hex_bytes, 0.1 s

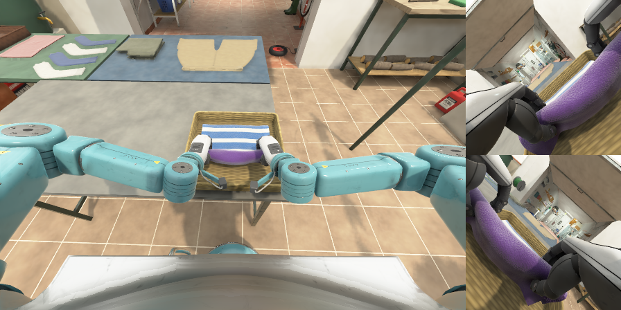R 98 443 300, -5 93 37, -12 -37 92, 25, tips 15 26 124, 22 65 125, 5 65 125. L -87 442 305, 2 93 37, -3 37 -93, 27, tips 15 -25 125, 21 -67 126, 5 -66 125. Base. Head 0 56. Camera 1330, 0 83 56, 100 0 0

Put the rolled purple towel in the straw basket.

7FC7F4819800800800C0D80080080080080080080080080080080D813800800800BE5800800800800800800800800800800800800800800
